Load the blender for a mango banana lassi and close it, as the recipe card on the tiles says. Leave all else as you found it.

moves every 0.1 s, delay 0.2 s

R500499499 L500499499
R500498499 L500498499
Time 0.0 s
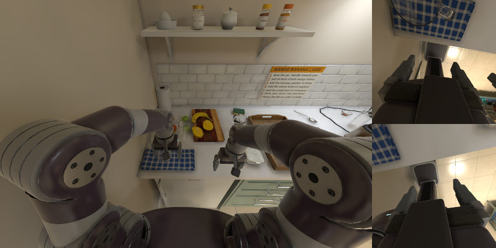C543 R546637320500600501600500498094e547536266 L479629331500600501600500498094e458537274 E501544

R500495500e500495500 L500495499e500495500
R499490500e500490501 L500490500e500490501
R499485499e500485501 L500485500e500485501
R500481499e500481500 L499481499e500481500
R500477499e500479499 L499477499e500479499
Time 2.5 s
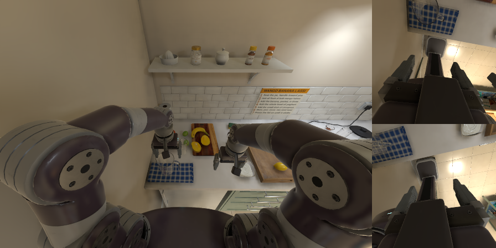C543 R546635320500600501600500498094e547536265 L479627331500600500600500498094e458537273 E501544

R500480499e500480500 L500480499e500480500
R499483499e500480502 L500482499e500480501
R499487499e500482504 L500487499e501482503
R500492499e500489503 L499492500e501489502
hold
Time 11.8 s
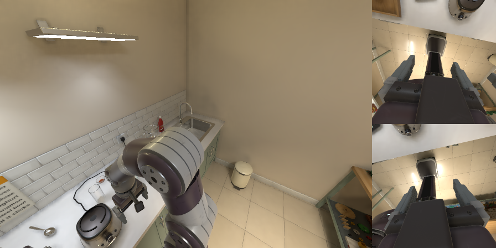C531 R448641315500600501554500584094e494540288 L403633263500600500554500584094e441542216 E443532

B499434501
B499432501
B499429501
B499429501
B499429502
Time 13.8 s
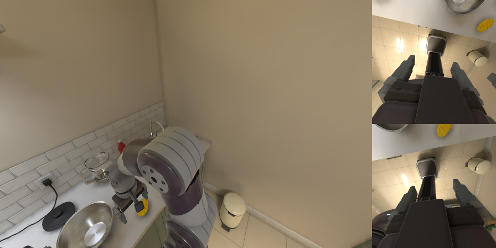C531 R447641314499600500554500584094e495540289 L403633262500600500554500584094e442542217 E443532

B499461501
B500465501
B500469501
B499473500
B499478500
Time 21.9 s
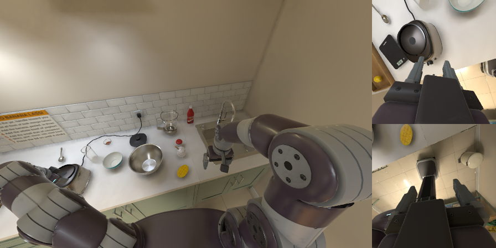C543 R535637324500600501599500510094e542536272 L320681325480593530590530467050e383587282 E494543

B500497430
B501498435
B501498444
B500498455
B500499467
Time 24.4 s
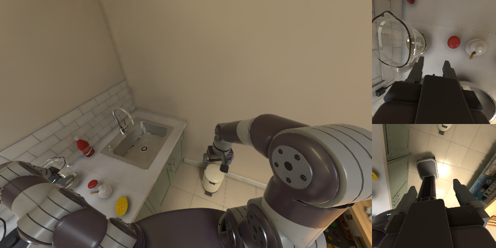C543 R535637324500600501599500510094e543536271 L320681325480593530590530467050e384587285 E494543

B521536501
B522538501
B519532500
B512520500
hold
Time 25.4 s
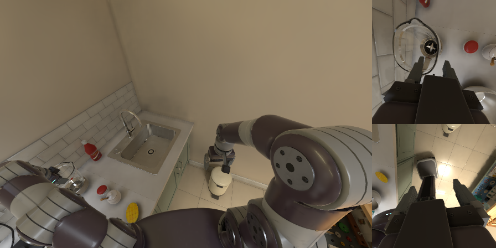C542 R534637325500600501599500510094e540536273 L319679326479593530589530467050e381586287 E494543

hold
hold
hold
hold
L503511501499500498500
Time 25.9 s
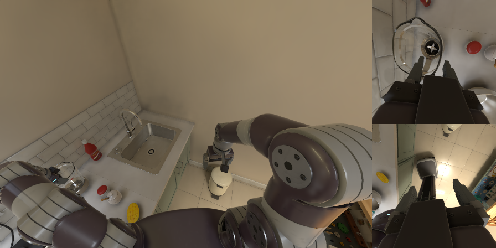C543 R535637324500600501599500510094e544536271 L320680325480593530590530467050e385586285 E494543

L502524504498500495500
L502527505498499494500
L504525504498499495500
L506521503499499496500
L507519503499499497500
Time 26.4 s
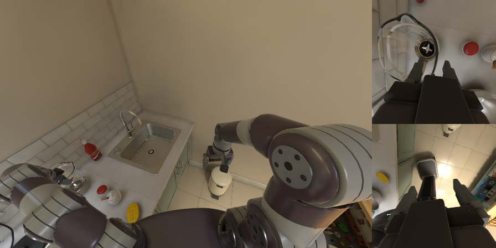C543 R535637324500600501599500510094e544536271 L321690327487595527592522467050e382594287 E494543

L505517503499500497500
L502516503499500497500
L500510501
hold
hold
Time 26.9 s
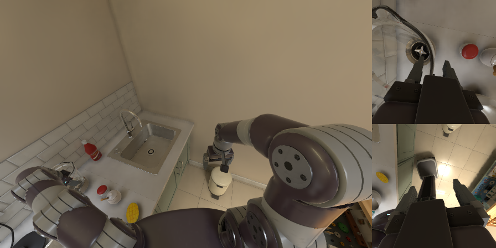C543 R535637324500600501599500510094e543536271 L322701329493597525593515467050e380607290 E494543

L502498499500500500460
L502498499500500500460
L502499499500500500460
L502499499500500500488
L502499499
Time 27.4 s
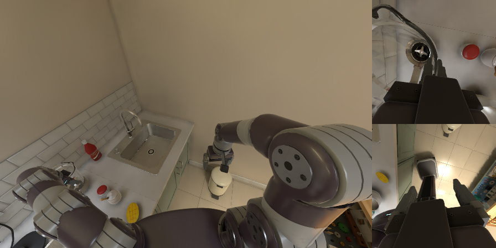C543 R535637324500600501599500510094e543536271 L322701329493597525593515467011e380608290 E494543

hold
hold
hold
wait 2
L504493498
L506486497
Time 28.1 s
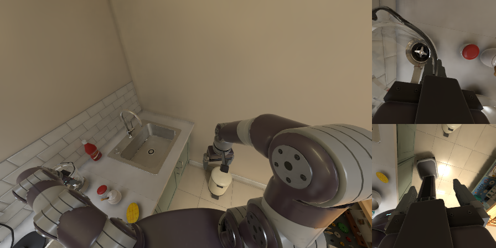C543 R535637324500600501599500510094e544536271 L323701329493597525593515467011e380608290 E494543

L510474496
L514463494
L519453491
L519454491
L512469494
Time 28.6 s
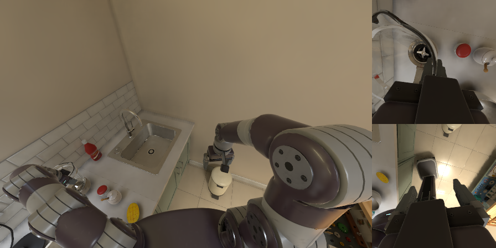C543 R536637324501600500599499510094e545536270 L329695327496597524594512468012e384597288 E494543

hold
hold
hold
L502482503504494509500
L512470507506489511500
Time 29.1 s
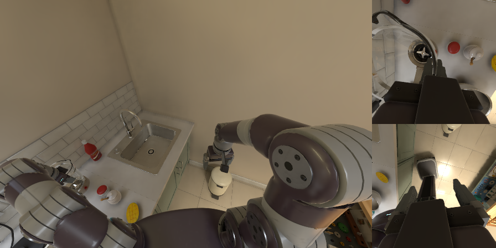C543 R535637324500600501599500510094e544536271 L333684325497597524594511467012e386586287 E494543

L527466513503489509500
L541472520500491504500
L548478526500493501500
L547481528501496501500
L546483526501497502500
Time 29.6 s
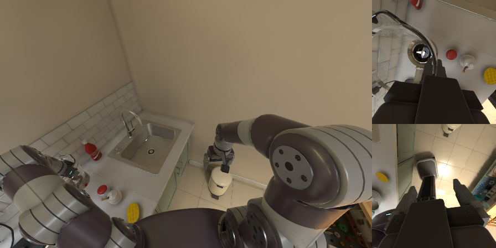C543 R536637324500600501599500510094e544536271 L343675332484595526597521485012e397572290 E494543

L548484522501498503500
R502499497 L551484520501498503500
L553484519500498502500
L553485518499499502500
L553486519500499502500
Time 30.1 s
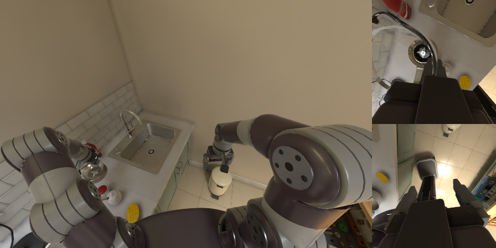C543 R535637324501600500599499510094e544536270 L369668346482595526598520494012e413562295 E494543

L552487518500499503500
L551487516500498503500
L552487515500498503500
L553487514500499503500
L554486513500498503500
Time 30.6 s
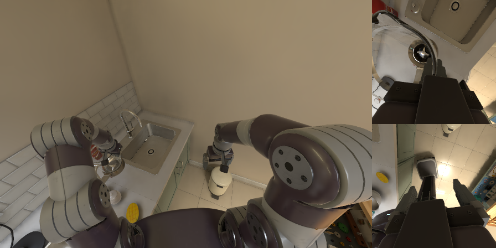C543 R535637324500600500599500510094e543536270 L396663357482595524598519499012e429557299 E494543

L554486513500498503500
L553487512499498502500
L553487513500498502500
L553487512501498503500
L552487510502498504500
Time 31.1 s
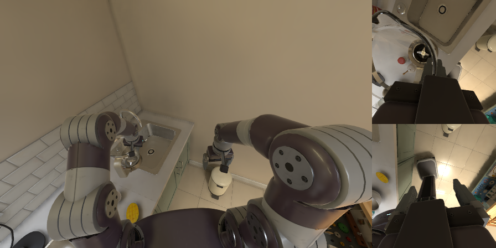C543 R534637324500600501599500510094e543536270 L425659365482596522598517505012e444556302 E494543

L550487510504498506500
L544487510507499507500
L526490506505500506500
hold
L498496496
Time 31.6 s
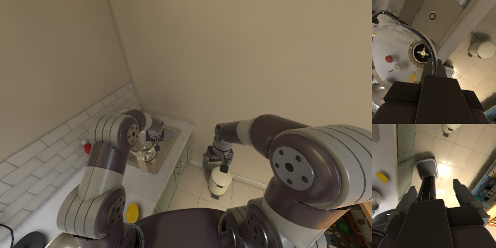C543 R534637324500600500599500510094e543536270 L452655373478593529597520512012e458557302 E494543

hold
hold
B492498500
B477494500
B463490500
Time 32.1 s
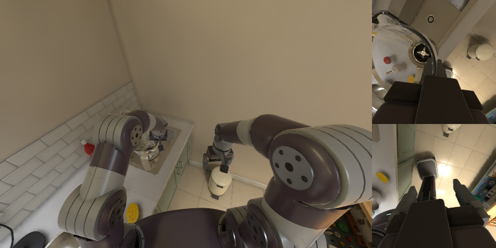C543 R535637324500600500599500510094e544536269 L454654373478593530597520512012e460557301 E494543

B453487500
B450486500
L502492495499500505500 B452486500
L499496504499500505500 B460488500
B473492500
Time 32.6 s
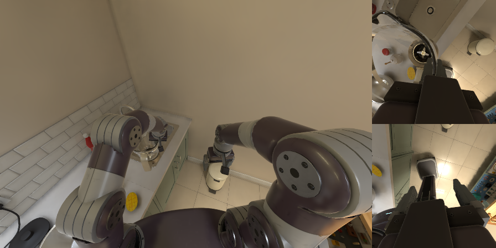C542 R534636323500600501599500510094e544536268 L454653373477593530597520512012e460557301 E494543

B488497501
B496502508
B494507520
B488512534
B482516546
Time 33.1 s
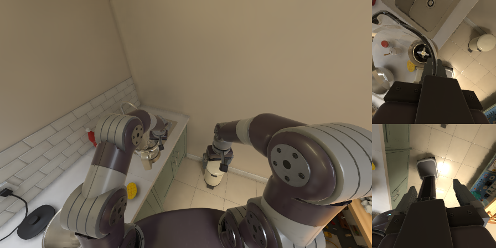C543 R534637325500600501599500510094e541536272 L454654375476593529597521512012e458557304 E494543

B477518557
B474521565
B472522570
L501496502499500505500 B471523573
L501497501 B472522572
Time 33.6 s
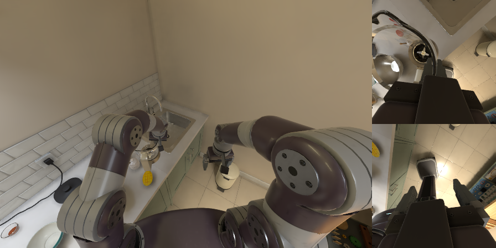C543 R535636323500600501599500510094e543536269 L454654373476593529597521512012e459556302 E494543

L501495498500500504500 B474521569
L502493496 B476520562
B480517552
B484513541
B489509528
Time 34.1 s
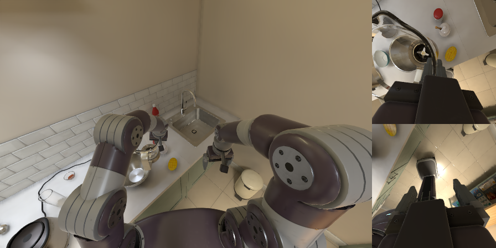C543 R535637324500600500599500510094e543536270 L454654373476592530597521512012e460557301 E494543

L504495502500501504500 B495505514
L504495501 B498503508
B498507515
B496514529
B493521542
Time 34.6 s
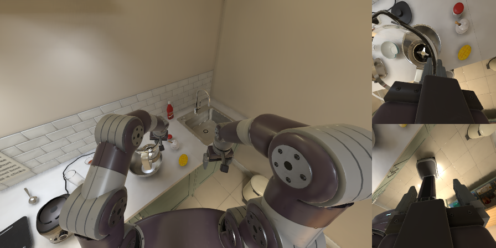C543 R535637324500600501599500510094e543536271 L455654374476592530597522512012e460557303 E494543

B491527554
B490531563
B488534569
L502494499499500505500 B487535572
B488534572
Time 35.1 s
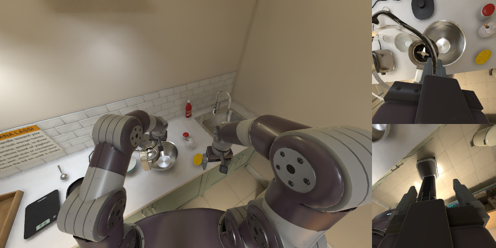C543 R534637323500600501599500510094e543536269 L454654373476592530597522512012e459557301 E494543

B488533570
B489531564
B491527555
B493522544
L503494498500500504500 B495516532
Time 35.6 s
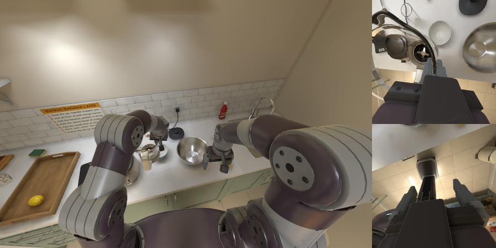C543 R535637324500600500599500510094e543536270 L454654373475592530597522512012e460557302 E494543

B497509518
L506494499 B501505506
B509511500
B518523499
B526533499
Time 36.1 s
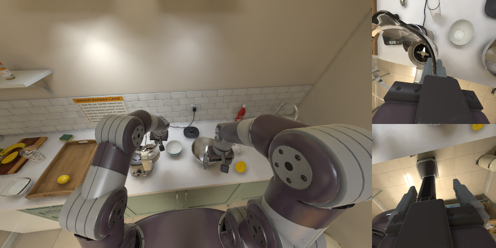C543 R535637324500600501599500510094e544536271 L455654374475592530597523512012e461557303 E494543

L487498501499500503500 B531540500
B532542500
B529538500
L506492495 B523530500
B514518500
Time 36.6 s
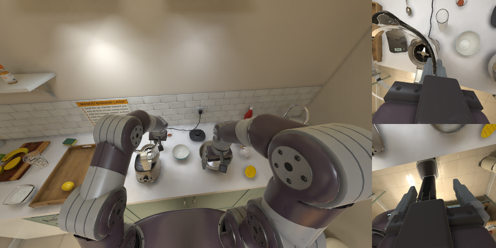C543 R535637324501600500599499510094e543536271 L454655373475592530597522512012e460557303 E494543

L511490491499500505500
L508492493
hold
hold
hold
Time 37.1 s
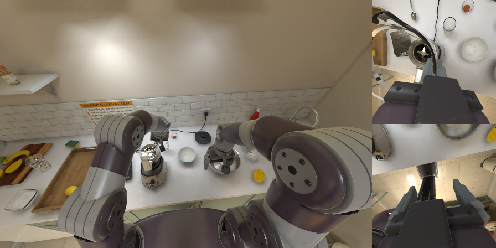C543 R535637323500600501599500510094e543536268 L455654373475592530597523512012e461557301 E494543

hold
hold
L501492495499500504500
hold
hold
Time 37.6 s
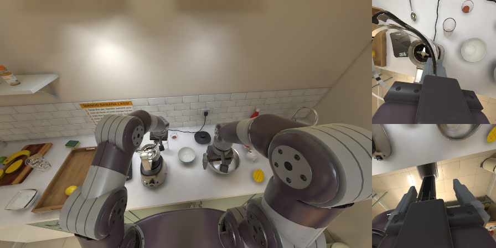C543 R535637324500600500599500510094e544536269 L455655373475592530597522512012e461557301 E494543

L500507494500503503500
L497519490499506502500
L496514491
L498499494497500503500
hold
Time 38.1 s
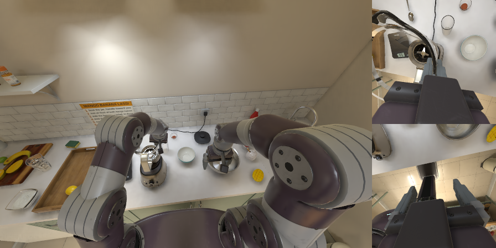C543 R534637324500600501599500510094e542536271 L454659372478592532597521507012e459558303 E494543

hold
L501495496
L500497498
L499499499
L499500498
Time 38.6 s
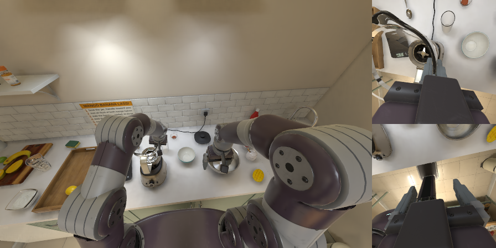C543 R534637324500600501599500510094e543536270 L454661371478593530598521507012e459559303 E494543

L499499497
L500499497
L500499497
L500499497
L501494497
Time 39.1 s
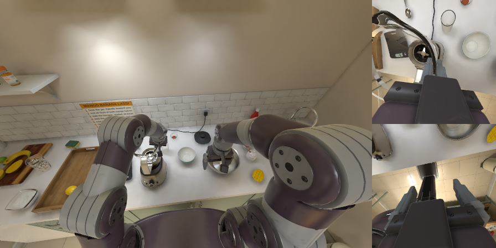C543 R534637324500600501599500510094e543536270 L454663371478593530598521507012e459560304 E494543

L500494498
hold
hold
hold
hold
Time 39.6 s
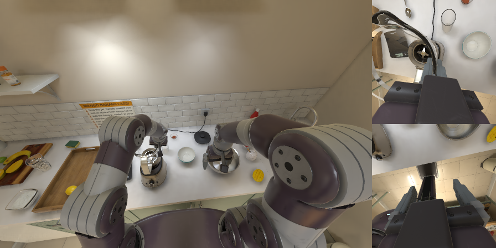C543 R534637324500600500599500510094e543536270 L454663371478593530598521507012e459560304 E494543

L500494494
L499494491
L499494489
L500494490
L500494492498500503500
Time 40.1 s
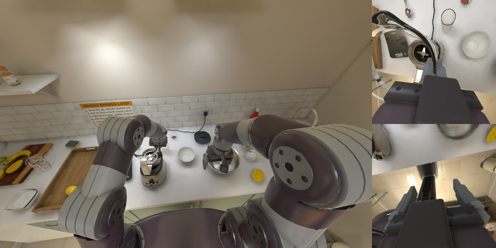C543 R534637324500600500599500510094e543536270 L454663370479593531598520507012e459560303 E494543

hold
L500496496497500503500
L500496498495500503500
L500496499495499503500
L500496500495499503500
